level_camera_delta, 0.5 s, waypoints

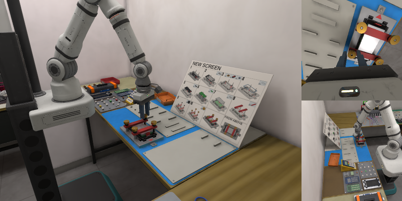R -41 412 863, 0 100 0, -56 0 -83, 31. Base. Camera 1305, -1 37 93, 100 3 0

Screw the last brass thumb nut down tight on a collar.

R500500500500632500486 B500500500
